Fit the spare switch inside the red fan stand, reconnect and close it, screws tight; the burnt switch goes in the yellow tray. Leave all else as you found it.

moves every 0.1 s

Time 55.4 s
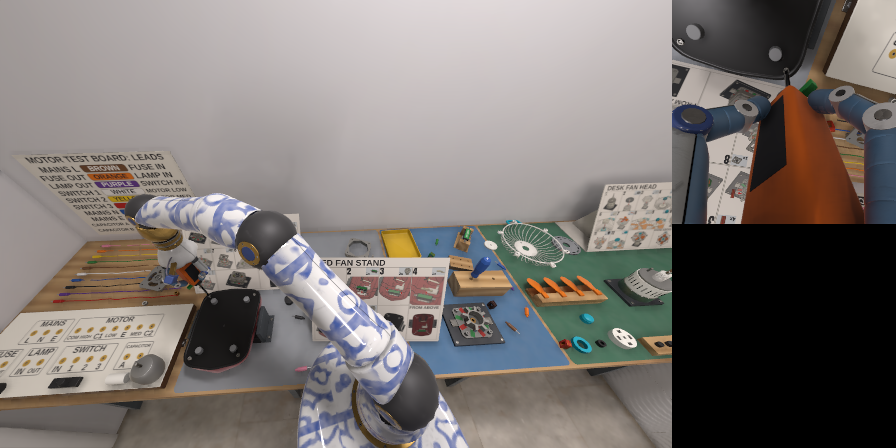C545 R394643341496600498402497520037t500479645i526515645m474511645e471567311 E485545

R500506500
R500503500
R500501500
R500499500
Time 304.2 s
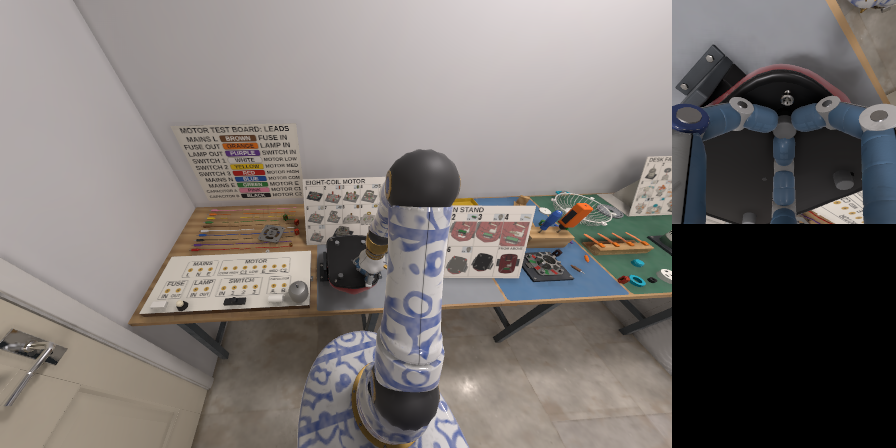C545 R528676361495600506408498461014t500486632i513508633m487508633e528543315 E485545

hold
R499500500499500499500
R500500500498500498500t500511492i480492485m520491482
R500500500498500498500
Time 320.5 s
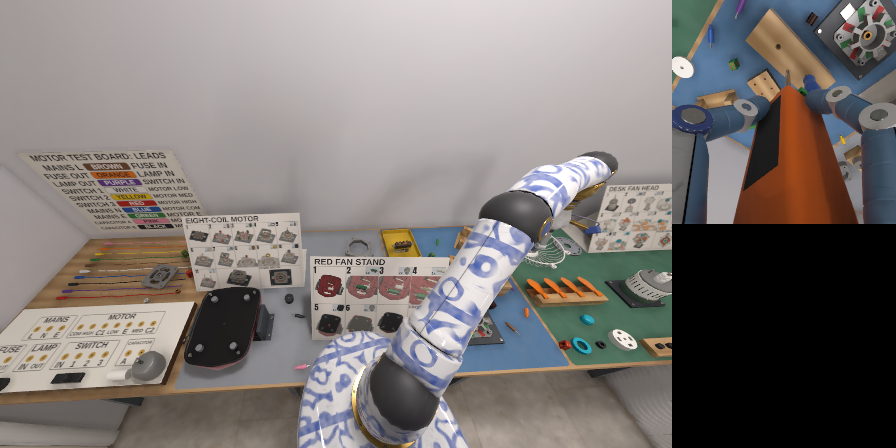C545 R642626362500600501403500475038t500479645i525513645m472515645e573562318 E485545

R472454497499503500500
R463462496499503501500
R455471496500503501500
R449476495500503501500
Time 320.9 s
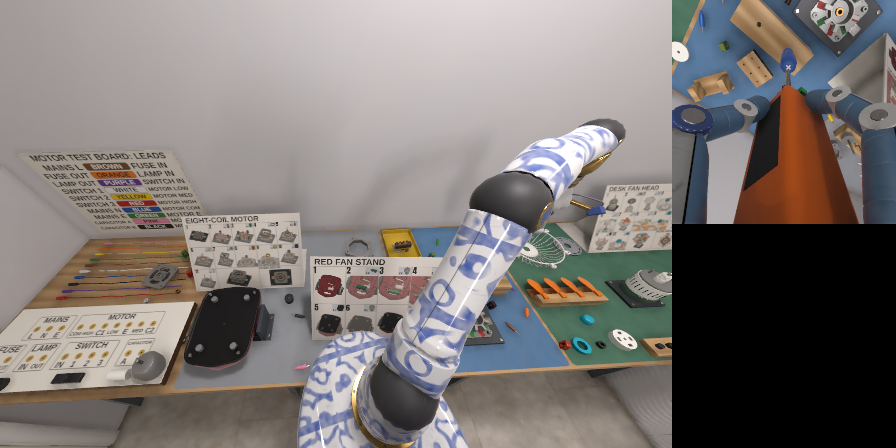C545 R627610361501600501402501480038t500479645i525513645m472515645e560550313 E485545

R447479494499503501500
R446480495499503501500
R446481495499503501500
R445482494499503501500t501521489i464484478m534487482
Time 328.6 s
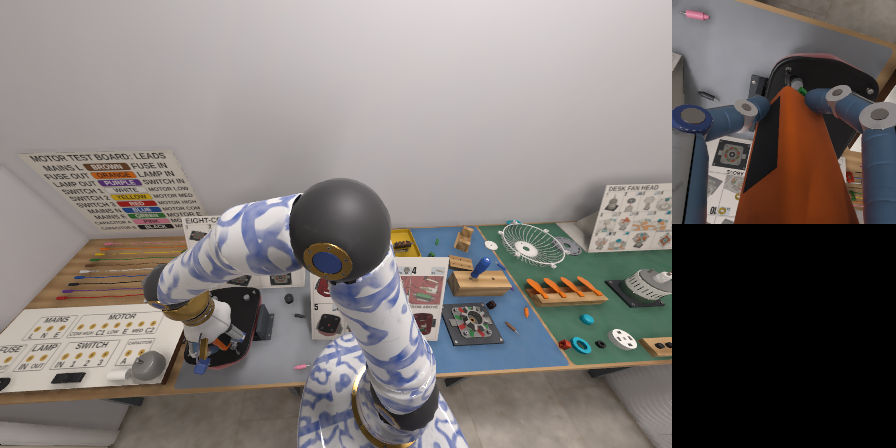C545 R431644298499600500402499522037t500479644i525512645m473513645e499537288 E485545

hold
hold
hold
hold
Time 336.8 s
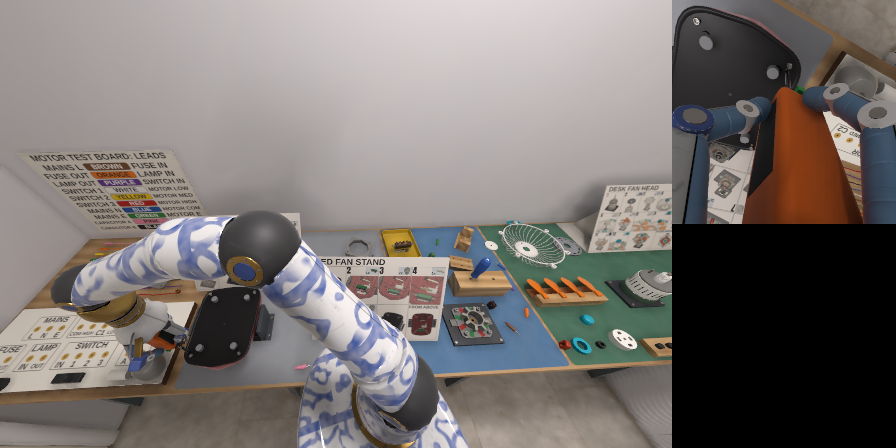C545 R398643297499600501400499500034t500481644i526510645m475512645e476552295 E485545

Ri466485480m530486483
hold
Rm531487483
hold
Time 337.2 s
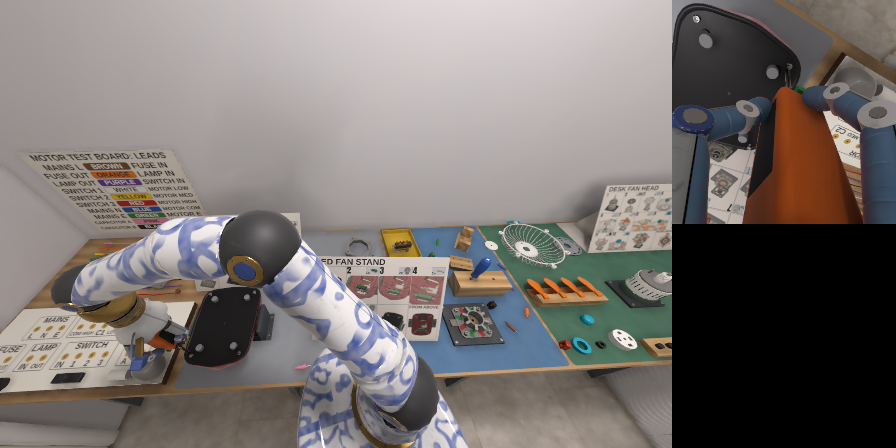C545 R398643297499600501400499499034t500481644i527509645m475513645e476552295 E485545

R501497500
R501493501i466484479
R500488502
R500484506500501500500m531488482
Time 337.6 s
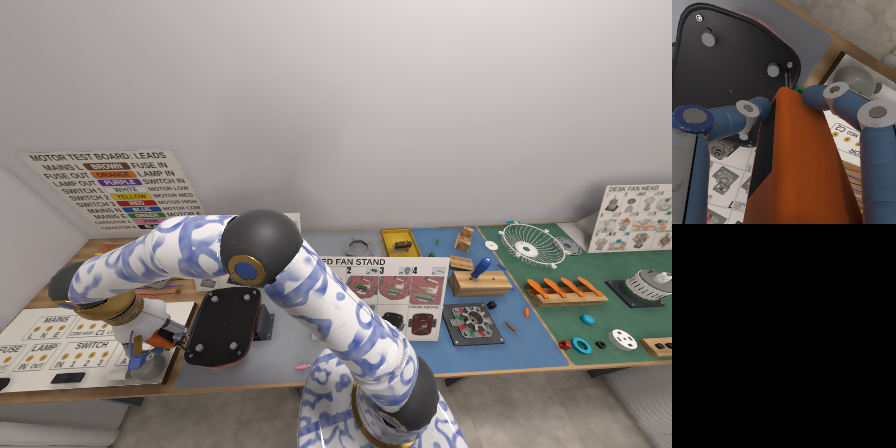C545 R398641298499600501400499500034t500481644i527509645m476513645e477552294 E485545

R499485518500503500500
R498488531500504500500
R496493542500506500500
R496497550500507500500
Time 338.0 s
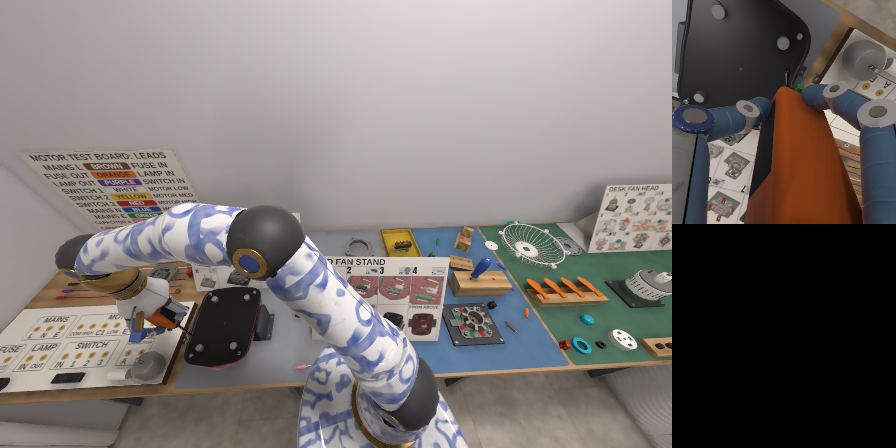C545 R397636310499600501400499506034t500481644i527508645m476514645e477554298 E485545

R496499552500507500500
R496499553500507500500
R496499550500507500500i466484479m531488482
R496499547501506500500
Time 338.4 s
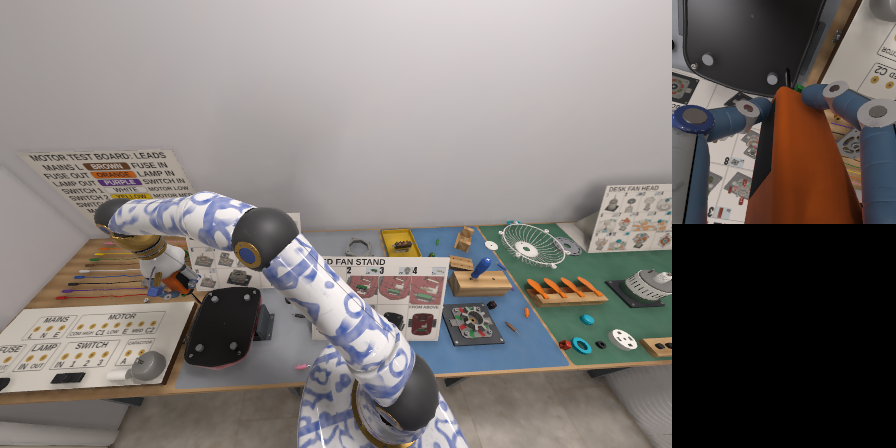C545 R396636330500600500401500515034t500481644i527508645m476514645e473562307 E485545

R497499535501505501500
R498499522
R500499510
hold
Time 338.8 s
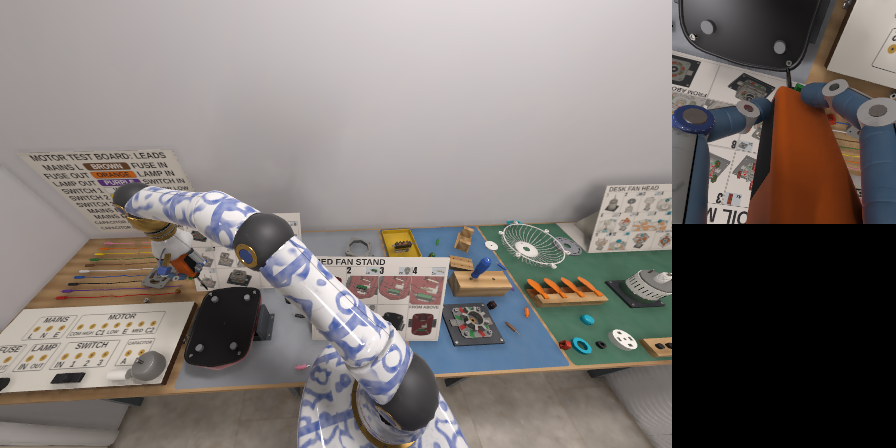C545 R395636343499600500402499521034t500481644i528507645m477515644e470569311 E485545

R500498499500501500500
R500498499
hold
hold
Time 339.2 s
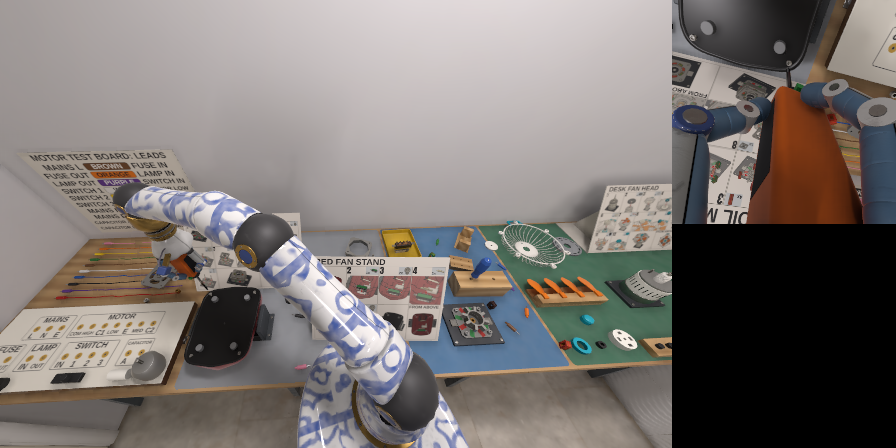C545 R395636343500600500402499522034t500481644i528507645m477515644e470569310 E485545

R501501500
R501504499501500501500
R500508499
R500511499501500501500
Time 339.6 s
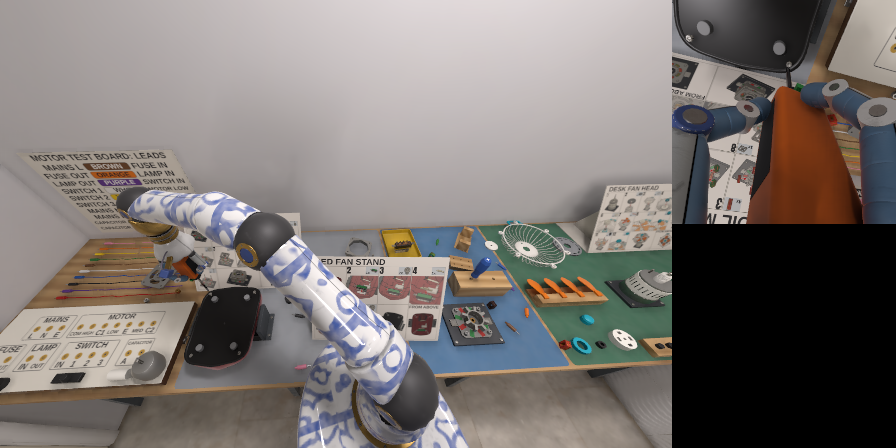C545 R394639343499600501402498522034t500481644i528507645m477515644e470568311 E485545

R500511499
R501509499500500501500
R501506499
R500505500
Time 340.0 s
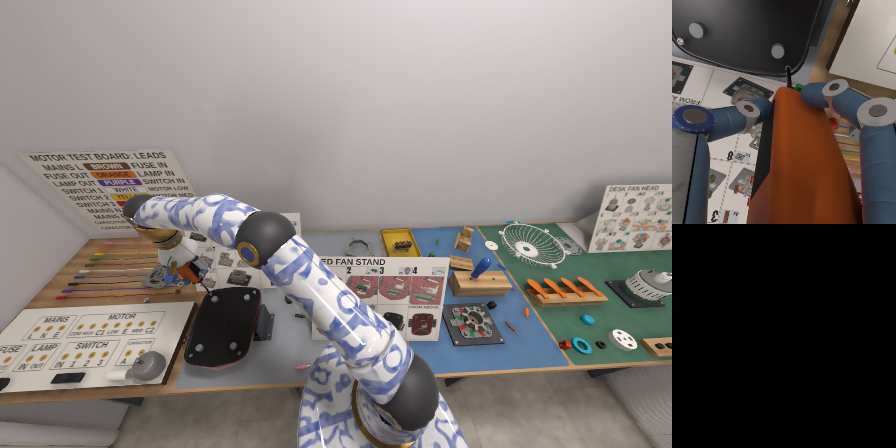C545 R395643343498600502402497522034t500481644i528507645m477516644e471568311 E485545

R500505500
R500506500
R500507500
R500507500
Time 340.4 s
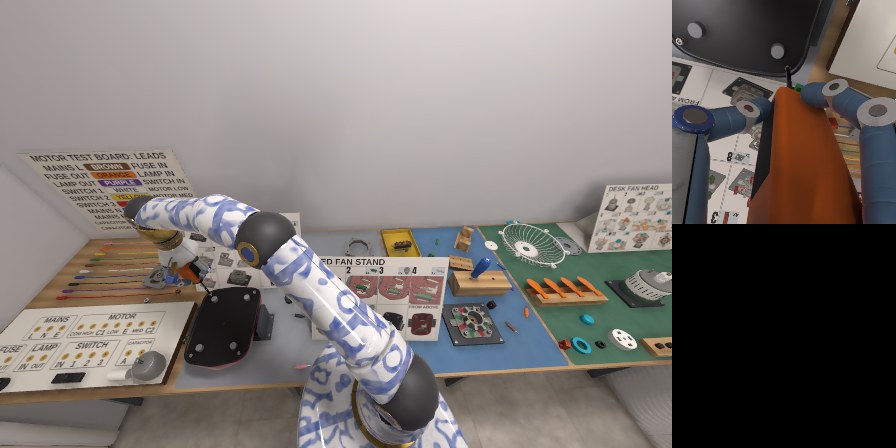C545 R394644343497600502402497522034t500481644i528507645m478515644e470568311 E485545

Ri464486479m529487483
R500507500
R500508500
hold
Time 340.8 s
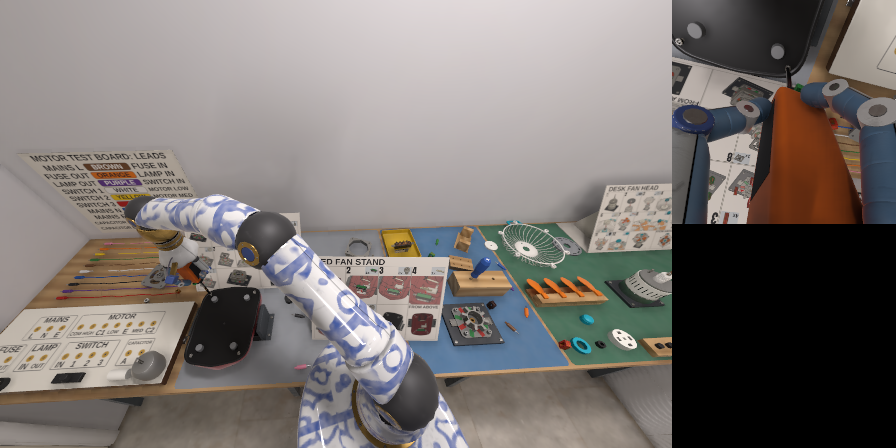C545 R394644343497600502402497521034t500481644i528507645m477516644e470568311 E485545

hold
hold
hold
R500507500
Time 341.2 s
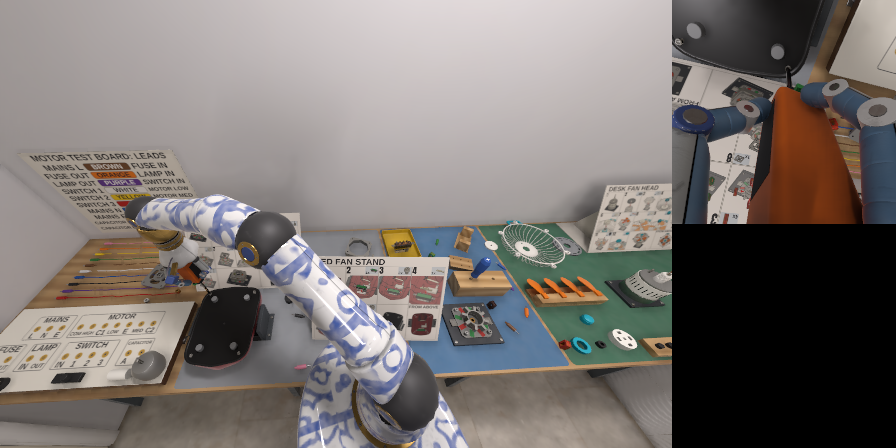C545 R394644343497600502402497521034t500481644i528507645m478516644e471568311 E485545

R500507500
R500507501
hold
R500507500
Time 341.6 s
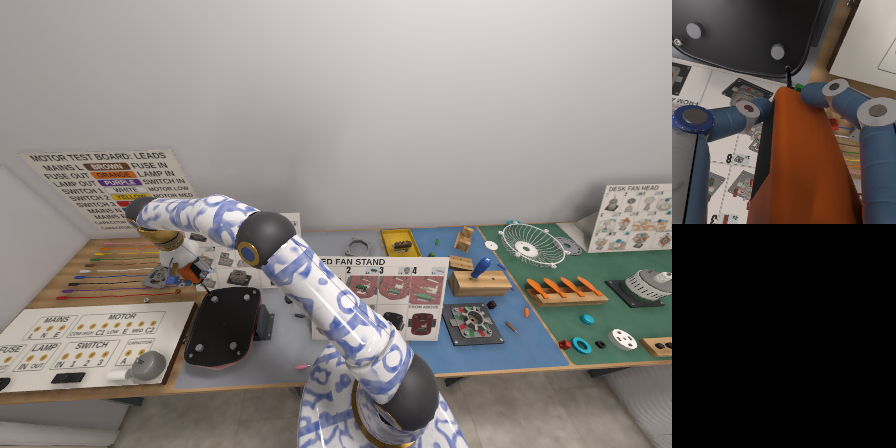C545 R394645343497600502402497521034t500481644i528507645m478516644e471568311 E485545

hold
R499507500
hold
R500507501t499520489i464487479
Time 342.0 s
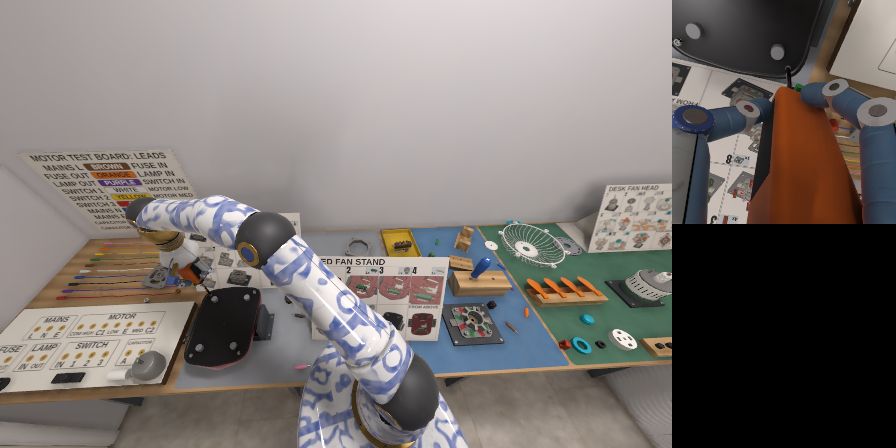C545 R394645343497600502402497521034t500481644i528507645m478516644e470568311 E485545

hold
R500507500
hold
R500506500
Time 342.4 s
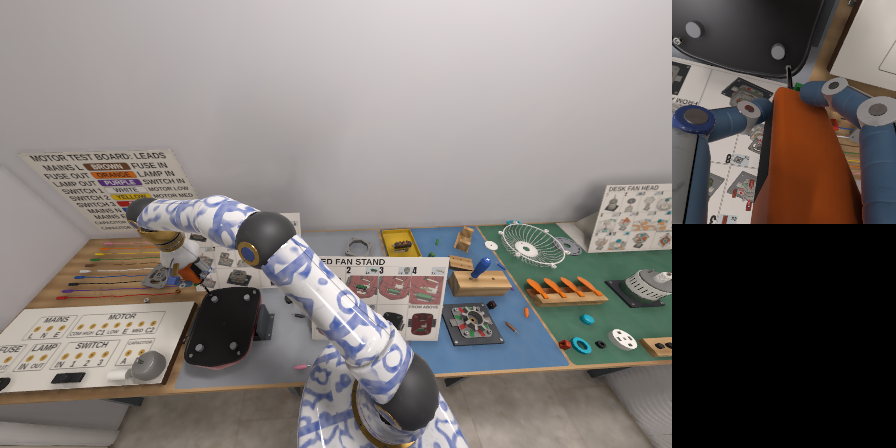C545 R394645343497600502402497521034t500482644i529506645m479518644e470568311 E485545

R499502500i462489479m527483483
R499498500
R500495499i462491479m526481483
R500493499
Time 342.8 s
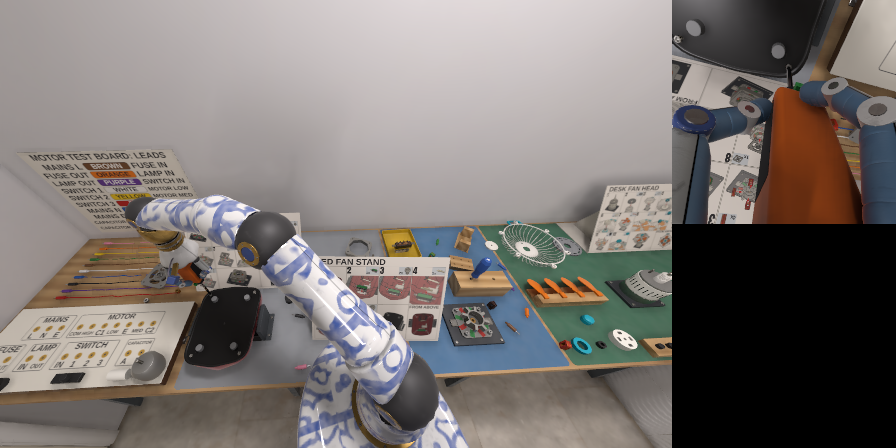C545 R395645343498600502402497520034t500482644i529506645m479518644e471568311 E485545

hold
hold
Ri461491479m526481483
hold
R501493499500500501500
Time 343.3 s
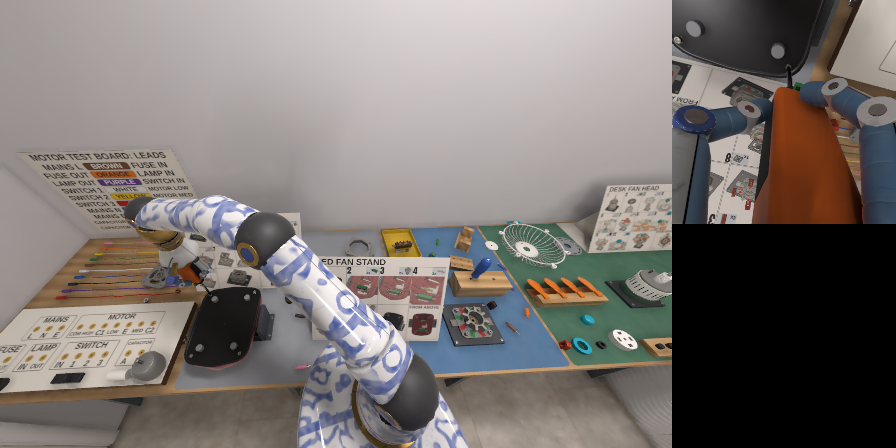C545 R395645343498600502402498521034t500482644i529506645m479518644e471568311 E485545

R501494499500498501500
R502494499499495500500t500520488i463489480m526480483
R502494500499490500500
R502494501500487501500
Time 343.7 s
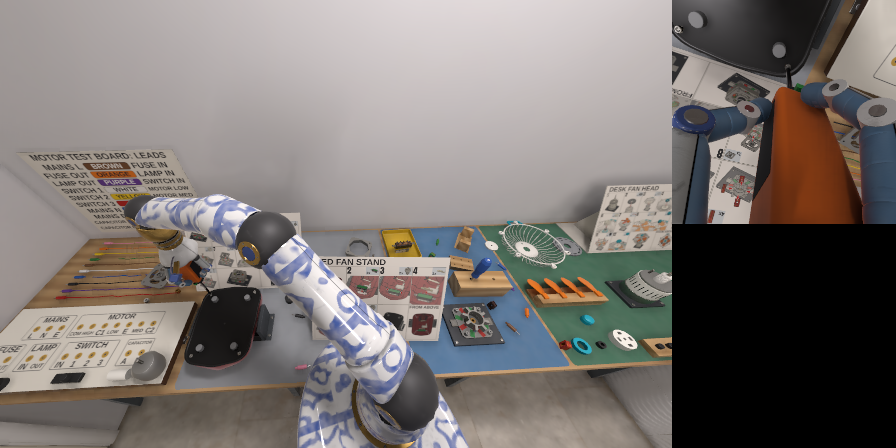C545 R395644343498600502400497509034t500482644i528507645m477516645e471568311 E485545

R502496500500488500500
R500500500500492500500i464487480m528483483
R500501500500496500500
hold
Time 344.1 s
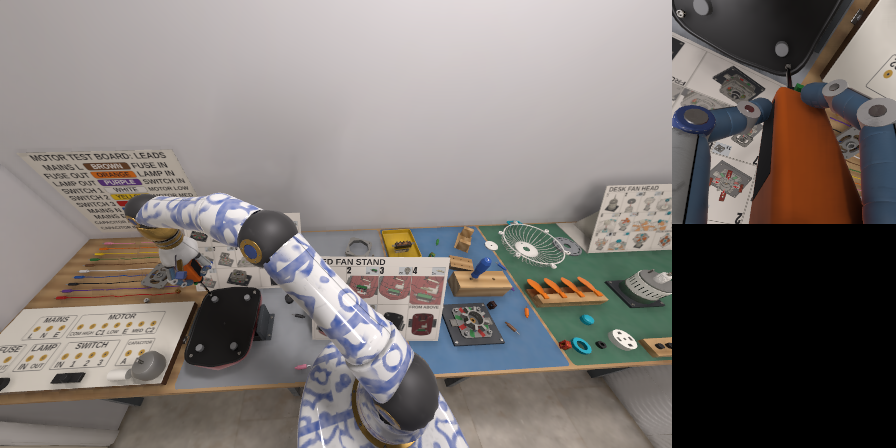C545 R395643343497600501400497499034t500482644i528507645m477516645e471568312 E485545

R501499500
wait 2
R501496500i465486480m528484483
R501493500
R503487500
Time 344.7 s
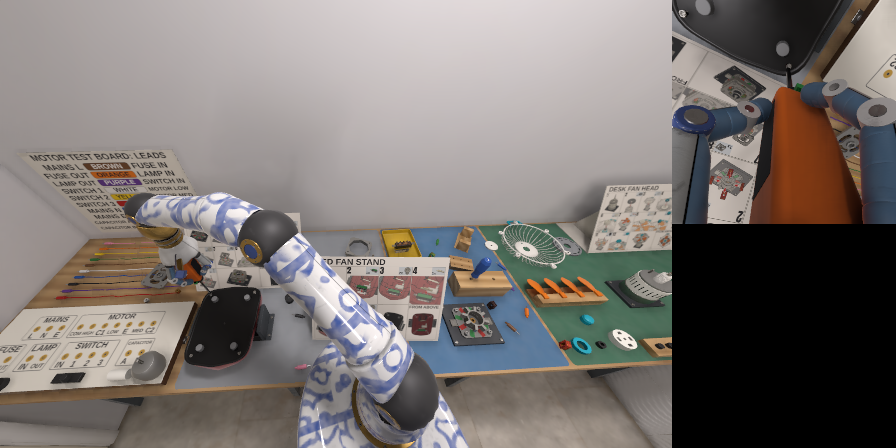C545 R395642343497600501400497499034t500482644i528507645m478516645e472568312 E485545

R508483500500501500500
R521484500500504500500
R534488501500507500500
R547493502499508500500i465486480m529485483
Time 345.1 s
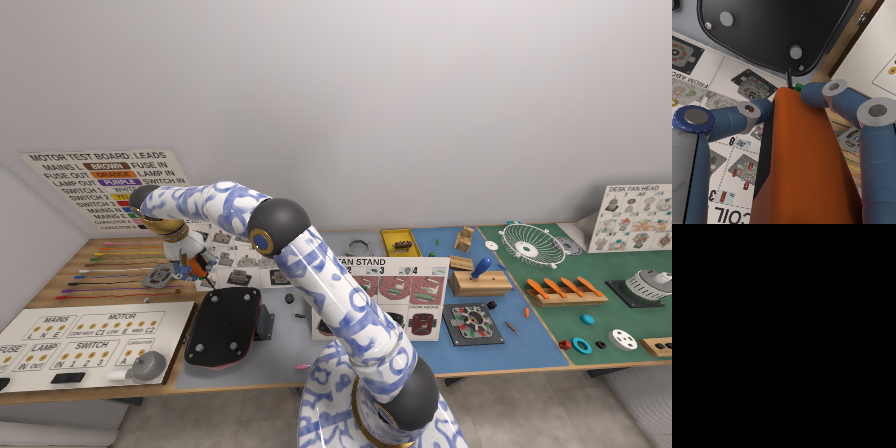C545 R401637343497600502400497503034t500482644i528507645m478516645e479559311 E485545

R553497502499509500500
R554499502500509500500
R550499502500508499500
R538499502499506499500
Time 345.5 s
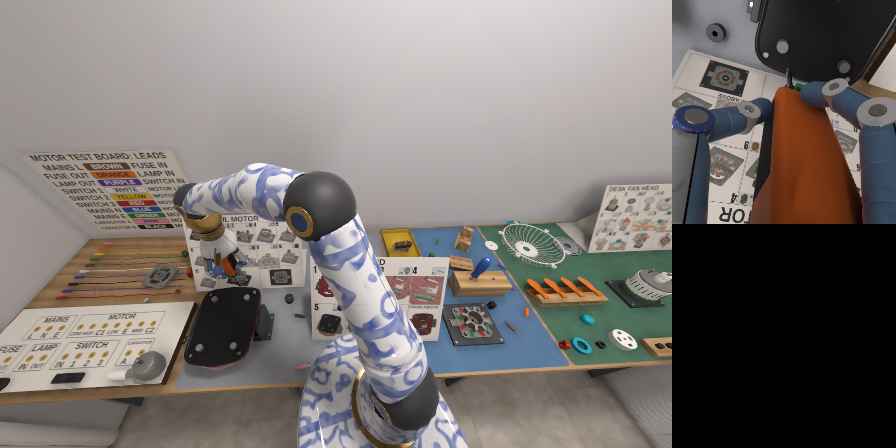C545 R425636344497600502402496517034t500482644i529507645m478517645e495546307 E485545

R524499501499504499500
R511499501
hold
hold
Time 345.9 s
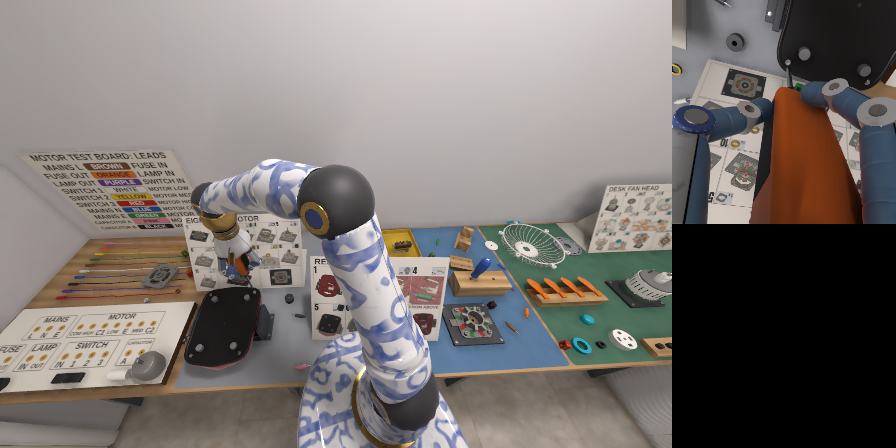C545 R432636345498600502402497521034t500482644i529507645m478517645e499543305 E485545

R500501500
R501504500
R501508500i465485480m529485483
R500511501
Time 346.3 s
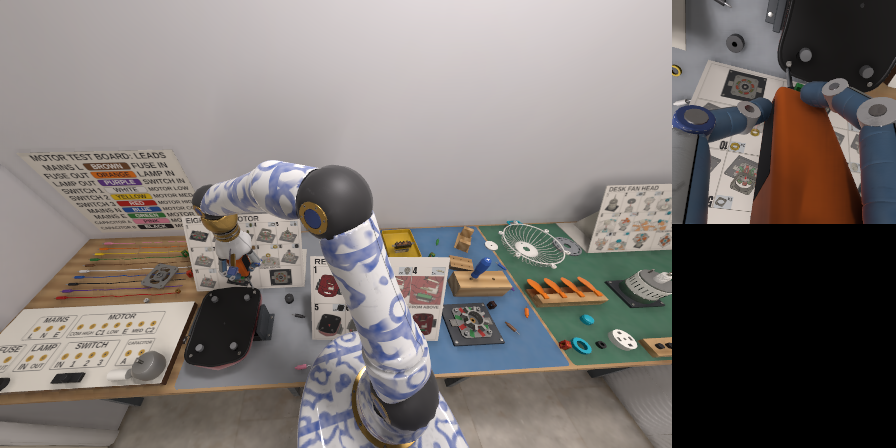C545 R432639345498600502402498521034t500482644i529507645m478517645e499544306 E485545

R500511501
R500509500
R500507500
R500506500
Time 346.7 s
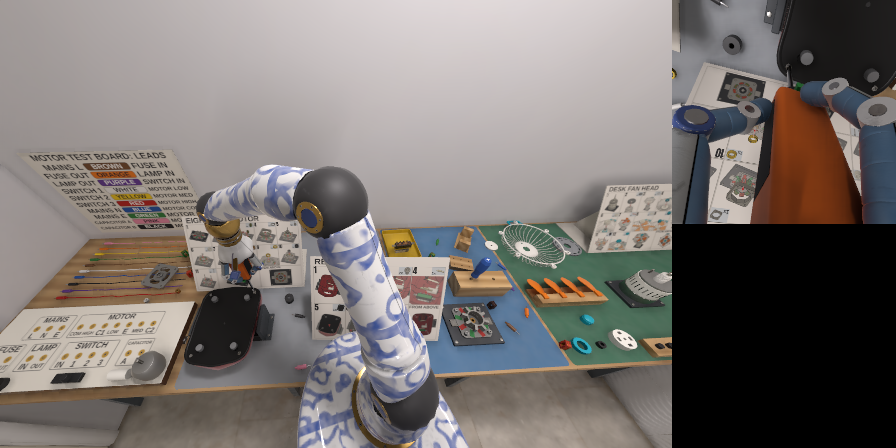C545 R431643345498600502402497520034t500482644i529506645m479517644e497545307 E485545

R501506500
R501508500
R501509500
R500509501i463489480m526480483
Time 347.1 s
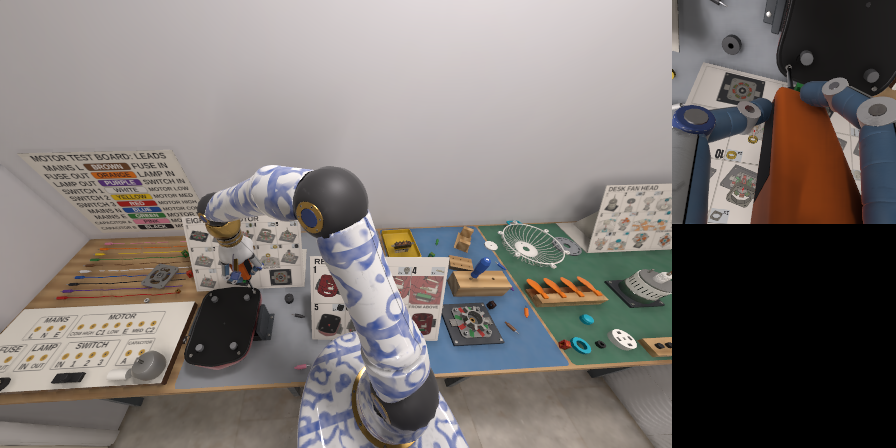C545 R431643345497600502402497520034t500482644i529506645m479517644e497545308 E485545

R500510501
hold
hold
hold
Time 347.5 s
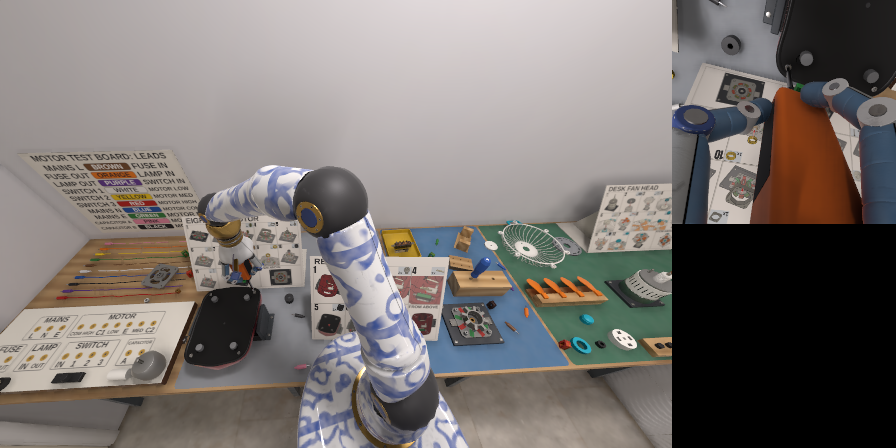C545 R431643345497600502402497520034t500482644i529507645m478516644e497545308 E485545

R500510501
hold
hold
hold
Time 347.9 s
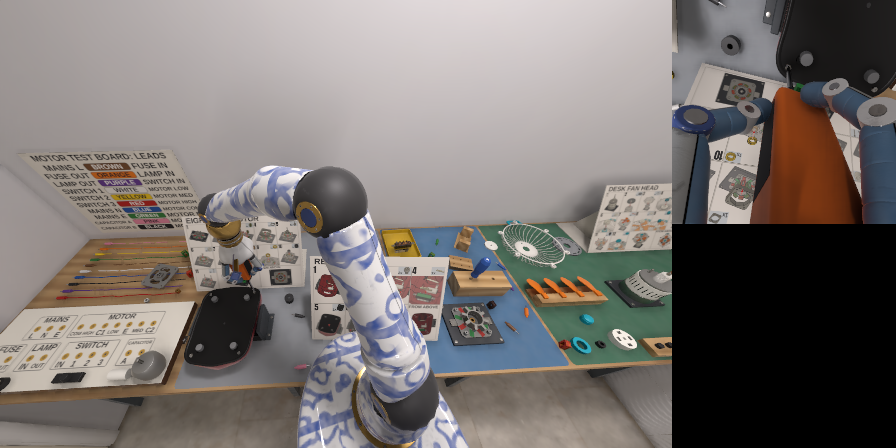C545 R431644345497600502402497520034t500482644i529507645m478516644e497545308 E485545

R500509501
R500509501
hold
R501509501e500503505
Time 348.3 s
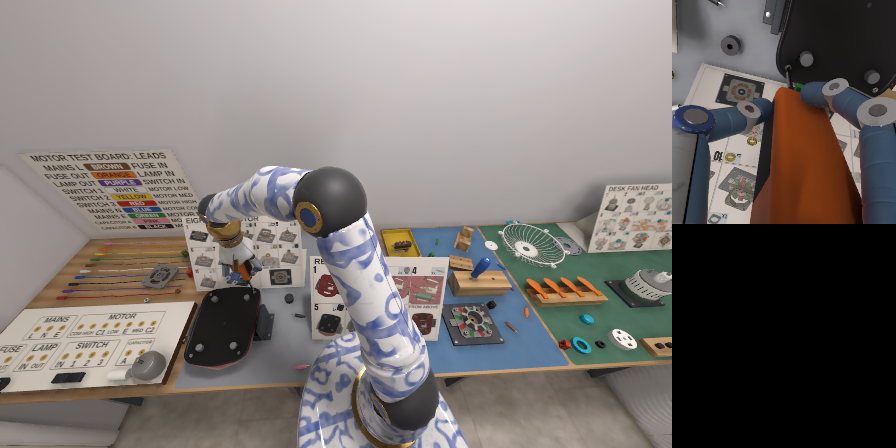C545 R431644345497600501402497520034t500482644i529507645m478516644e497546308 E485545

hold
R501509501
hold
hold
